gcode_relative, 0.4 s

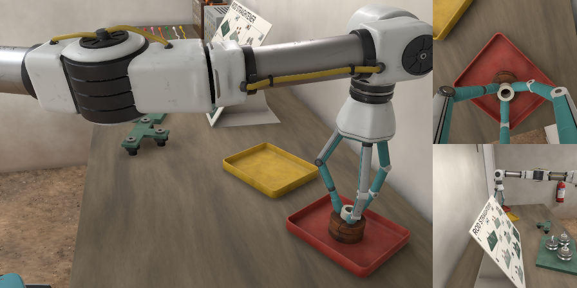R 584 -689 51, 0 0 -100, 27 -96 0, 20, tips 0 -15 198, 15 9 199, -14 8 198. Base. Camera 72 -1002 465, 53 71 -46, 80 -60 0

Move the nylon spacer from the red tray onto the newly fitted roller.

G91 G1 X0.3 Y22.5 Z12.6 A0.0 B0.0 C0.0 S5.6
M100 (thumb) 0.0 -4.1 2.1
M100 (index) 2.3 1.7 1.1
M100 (middle) -2.9 2.1 2.0
